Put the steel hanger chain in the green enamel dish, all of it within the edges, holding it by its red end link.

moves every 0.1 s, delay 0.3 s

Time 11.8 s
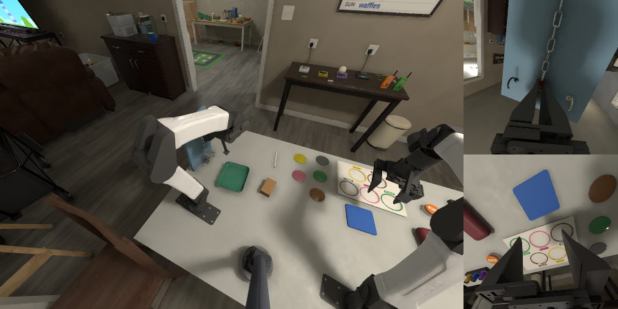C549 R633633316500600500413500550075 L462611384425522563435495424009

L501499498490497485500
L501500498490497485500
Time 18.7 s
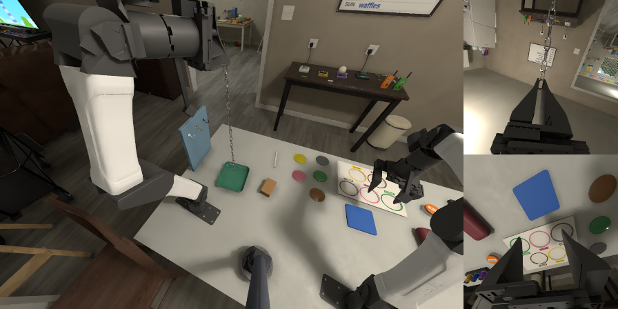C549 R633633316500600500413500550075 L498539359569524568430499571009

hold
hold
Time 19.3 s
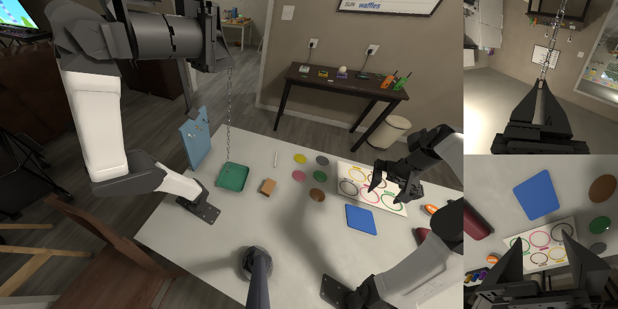C549 R633633316500600500413500550075 L501539355572524566433499574009

L499510502498497501500
L499521502496495504500
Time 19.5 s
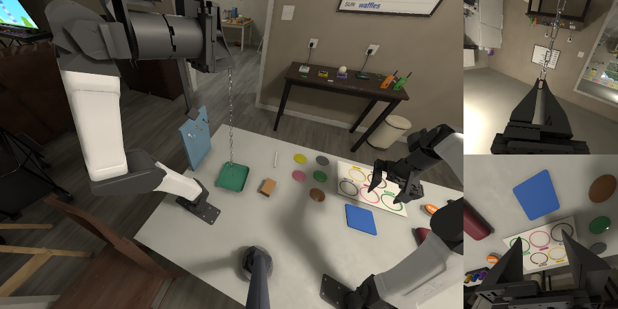C549 R633633316500600500413500550075 L501539355571524566432499574009

L498533502493493506500
L498540502492492507500
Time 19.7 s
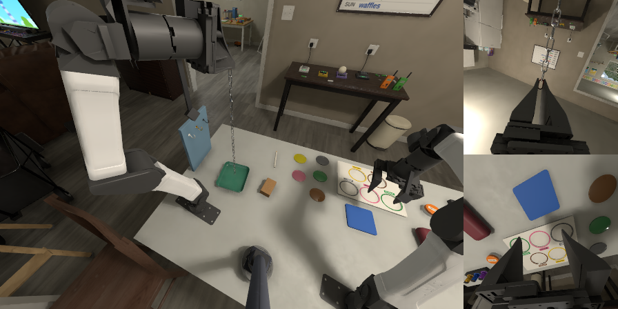C549 R633633316500600500413500550075 L501539355571525566432499574009

L499546501491492508500
L500550500490492509500
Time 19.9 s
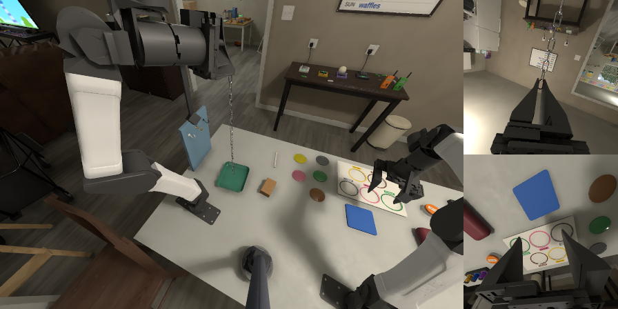C549 R633633316500600500413500550075 L500544355568529567430499572009

L500551501489491509500
L500550502488491509500
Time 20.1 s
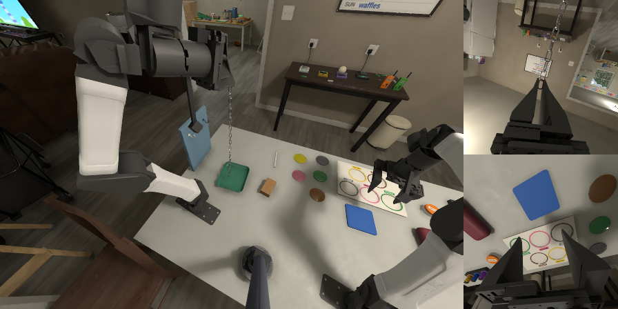C549 R633633316500600500413500550075 L500552355564536568427500569009

L501551500488492509500
L500551498488492509500
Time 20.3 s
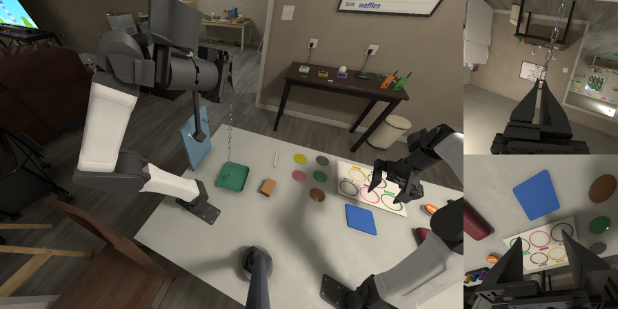C549 R633633316500600500413500550075 L500561355558545568424500565009

L500553498488492508500
L499553498488492507500
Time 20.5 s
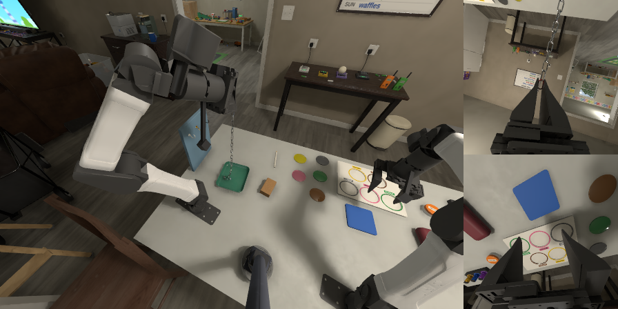C549 R633633316500600500413500550075 L500571355551553567420500561009

L500553499487493507500
L500552499487493506500
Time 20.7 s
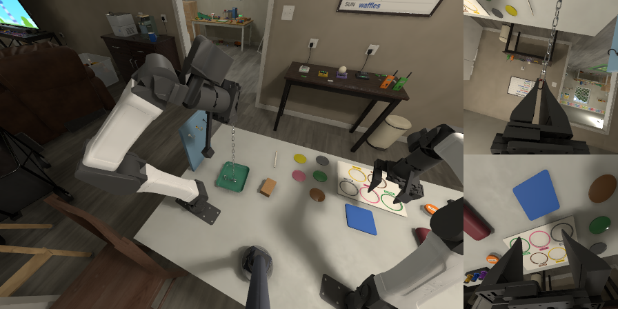C549 R633633316500600500413500550075 L500580355544561566417499556009

L499550499487493506500
L497550499487493506500
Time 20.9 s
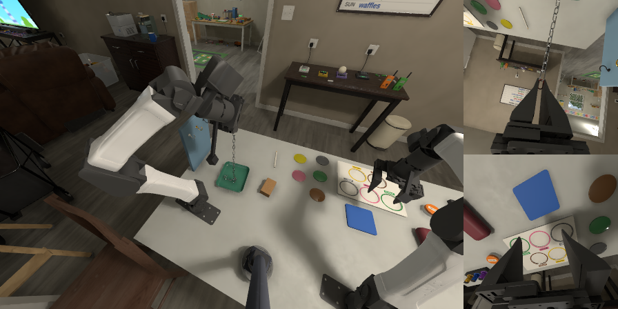C549 R633633316500600500413500550075 L500590355538568563414499552009

L499550499488493505500
L502550499489494504500
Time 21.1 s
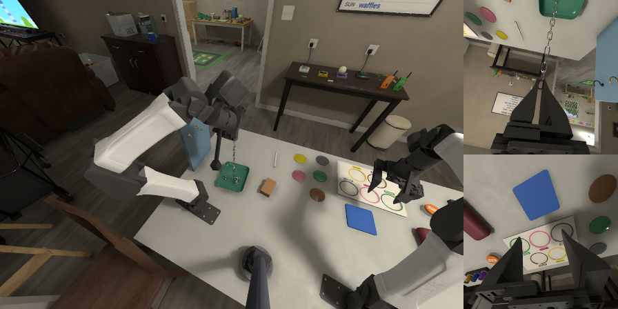C549 R633633316500600500413500550075 L500600355532574559412500548009

L503549500489494504500
L502549500489494504500
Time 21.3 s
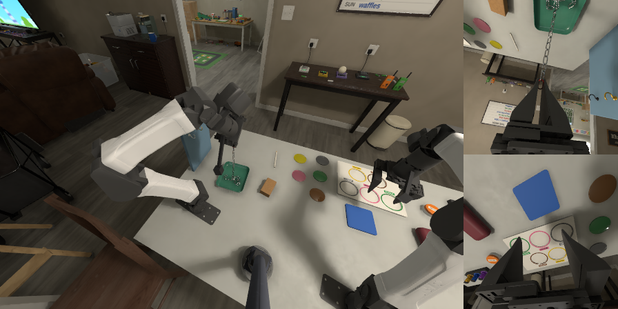C549 R633633316500600500413500550075 L499609355526580554410500543009

L501549498489494504500
L500549497490495503500
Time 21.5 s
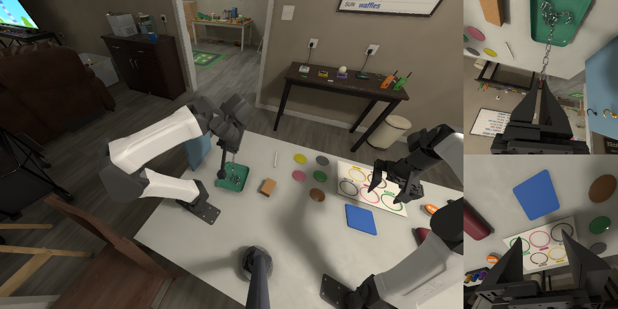C549 R633633316500600500413500550075 L499618355521584550408500540009

L500545497491495503500
L501541499492496503500
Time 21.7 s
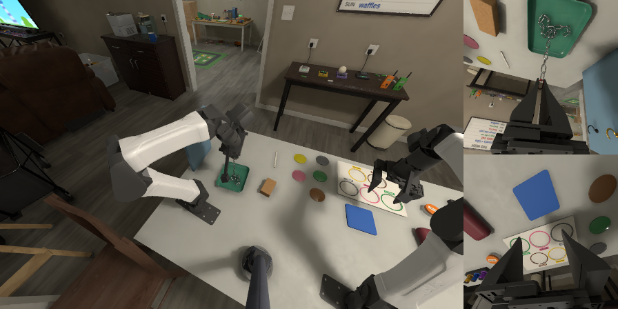C549 R633633316500600500413500550075 L500627355517588544407500536009

L501534501494497502500
L500528502496498501500
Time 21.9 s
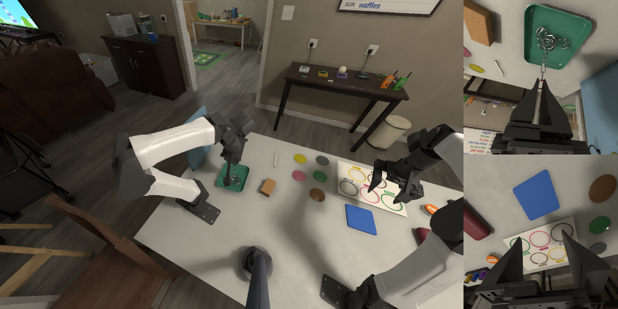C549 R633633316500600500413500550075 L500638354513592538405500532009

L501525502
L502523503
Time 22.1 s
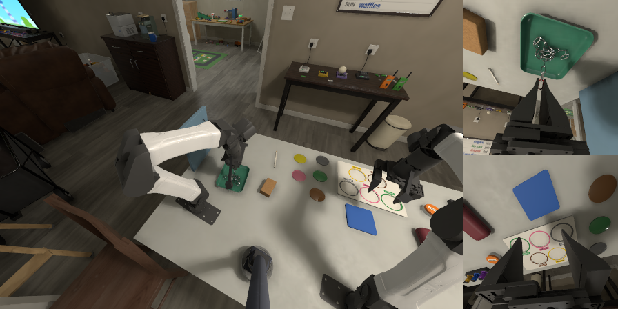C549 R633633316500600500413500550075 L500643354511593535405500530009

L502519503
L501515502
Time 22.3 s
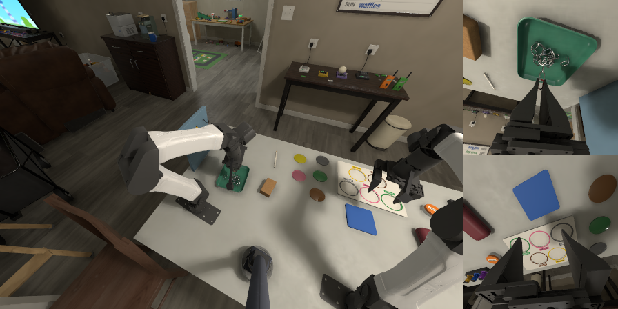C549 R633633316500600500413500550075 L500648355510594533404500529009

L501509501
hold
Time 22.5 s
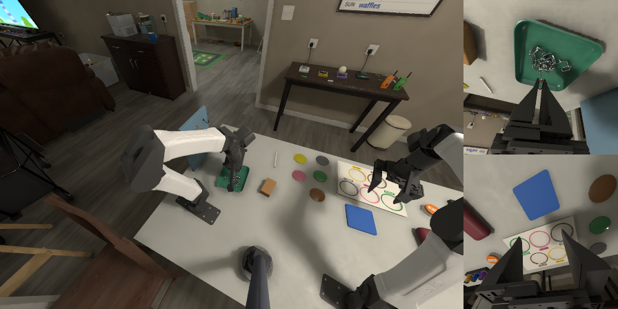C549 R633633316500600500413500550075 L500652355510594533404500529009

hold
hold
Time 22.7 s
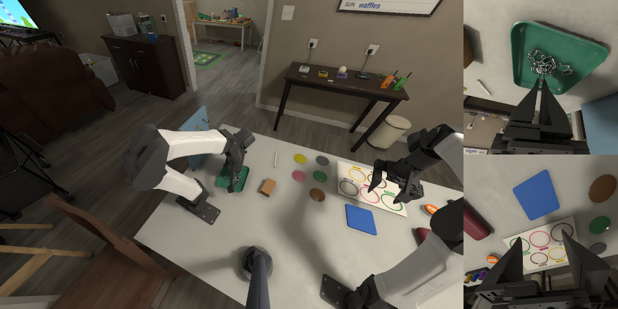C549 R633633316500600500413500550075 L500655355510594533404500529009

L500499500500501500527
L500498500
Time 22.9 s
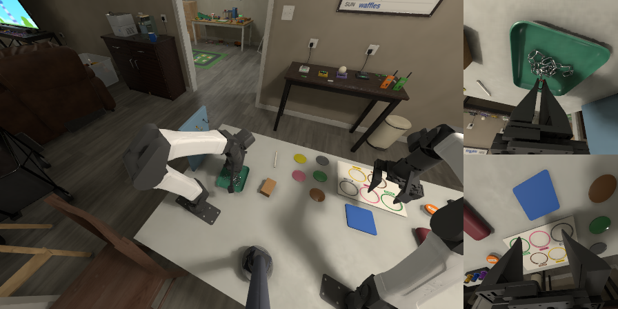C549 R633633316500600500413500550075 L500655356510594533404500529009

L499496500
L499493500
